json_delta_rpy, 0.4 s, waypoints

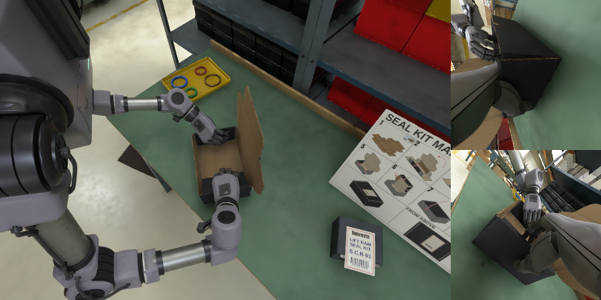R 316 -119 60, 24 33 -91, 1 94 34, 50, tips 16 17 124, 24 81 125, 5 81 125, -14 78 121, -35 78 110. L 356 100 30, 72 3 -69, 3 100 6, 4, tips 12 -37 123, 21 -55 124, 5 -56 124, -12 -55 121, -30 -54 109. Base. Camera 275 -452 841, 8 52 -85, 96 -26 -6

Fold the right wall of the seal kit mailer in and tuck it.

{"right": {"position": {"x": 7.2, "y": -4.0, "z": -12.0}, "rotation": {"roll": -10.3, "pitch": -11.4, "yaw": -1.9}, "grip": 0.41, "thumb": {"thumb_x": -0.2, "thumb_y": 5.6, "thumb_z": 0.0}, "index": {"index_x": -0.2, "index_y": -6.9, "index_z": 0.0}, "middle": {"middle_x": 0.0, "middle_y": -3.4, "middle_z": 0.0}, "ring": {"ring_x": 0.0, "ring_y": -3.5, "ring_z": 0.0}, "little": {"little_x": 1.0, "little_y": -3.1, "little_z": 0.0}}, "left": {"position": {"x": -0.5, "y": -1.0, "z": -5.9}, "rotation": {"roll": -0.3, "pitch": -0.8, "yaw": -0.4}, "grip": 0.01, "thumb": {"thumb_x": 7.4, "thumb_y": -31.4, "thumb_z": -15.1}, "index": {"index_x": -0.9, "index_y": 14.3, "index_z": -6.2}, "middle": {"middle_x": 0.0, "middle_y": 5.6, "middle_z": -2.9}, "ring": {"ring_x": 0.0, "ring_y": 5.0, "ring_z": -1.6}, "little": {"little_x": -0.2, "little_y": 1.8, "little_z": -0.5}}, "base": {"forward": 0.1, "left": 0.3, "turn_left": 0.0}}
